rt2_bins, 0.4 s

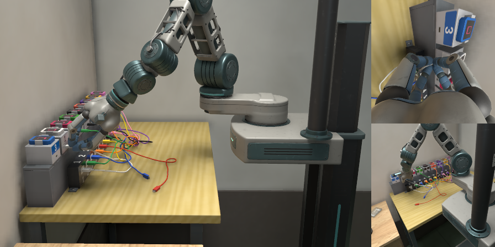R 621 239 133, 70 1 -71, 52 -70 50, 5, tips 0 -13 157, 10 0 156, 0 11 155, -14 0 157. Base. Camera 266 1257 479, 5 -96 -27, -100 -5 0

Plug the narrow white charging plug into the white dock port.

0 127 128 128 128 128 128 214 128 116 130 141 128 131 128 141 131 114 128 131 128 128 128
